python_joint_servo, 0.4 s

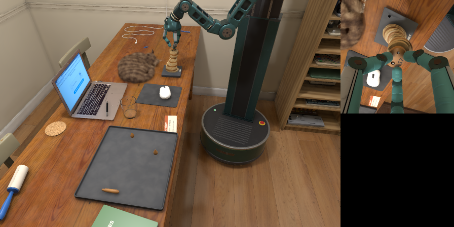R joints 65 21 108 -8 -90 -170, 252 -416 192, 0 0 -100, -21 98 0, 23, tips 0 -18 153, 18 11 153, -18 10 153. Torso joints 707. Base. Camera 1444 150 827, -67 -33 -67, -43 90 -2
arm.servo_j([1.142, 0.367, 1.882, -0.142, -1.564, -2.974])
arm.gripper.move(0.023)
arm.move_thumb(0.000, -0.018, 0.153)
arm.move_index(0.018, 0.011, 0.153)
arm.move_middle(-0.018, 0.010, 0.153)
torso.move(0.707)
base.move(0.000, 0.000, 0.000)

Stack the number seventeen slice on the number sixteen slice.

arm.servo_j([1.142, 0.360, 1.874, -0.142, -1.549, -2.972])
arm.gripper.move(0.008)
arm.move_thumb(0.000, -0.008, 0.148)
arm.move_index(0.006, 0.003, 0.146)
arm.move_middle(-0.005, 0.003, 0.146)
